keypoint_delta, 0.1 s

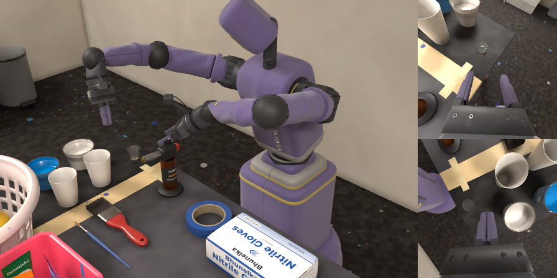R -313 654 1184, 15 91 -38, -89 -5 -46, 1. L -151 715 1184, -79 57 24, 29 0 96, 49. Camera 792, -2 52 85, 100 4 0

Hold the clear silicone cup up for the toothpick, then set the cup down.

R496494528503477459510478466 L492503498
